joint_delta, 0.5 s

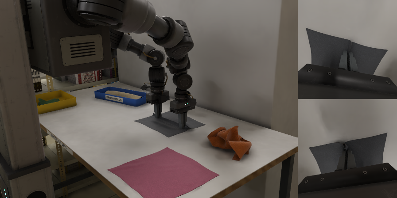R joints 72 -14 -126 38 -56 13 62, 565 -9 13, 0 0 -100, -100 1 0, 5. L joints 70 12 -106 58 -63 -6 46, 570 168 13, 0 0 -100, 100 -2 0, 5. Torso joints 857. Base. Camera -288 -893 514, 58 76 -29, 79 -61 -4

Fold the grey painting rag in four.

R559543559619456460541495 L540530529584446489545495 B500500500
